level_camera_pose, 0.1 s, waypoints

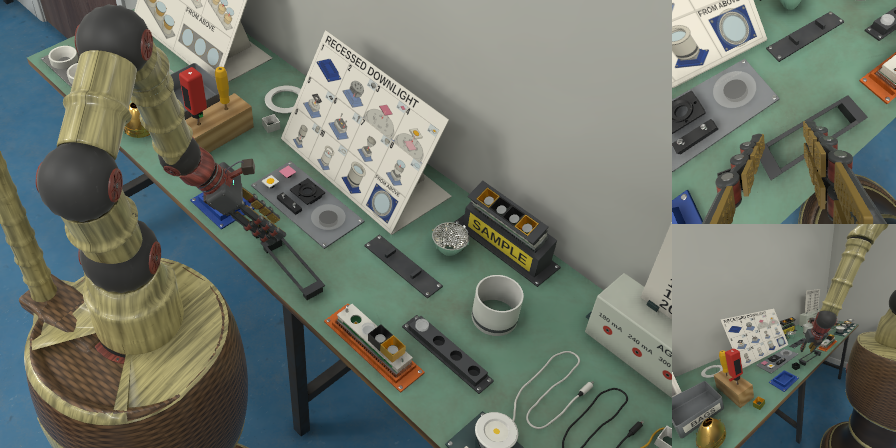R -151 1386 1250, 60 80 5, 10 -2 -99, 45. Base. Camera 2287, -1 74 67, 100 1 0
R462847563560580505510498401045 B500500500

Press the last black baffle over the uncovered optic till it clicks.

R451851576565571526537499407045
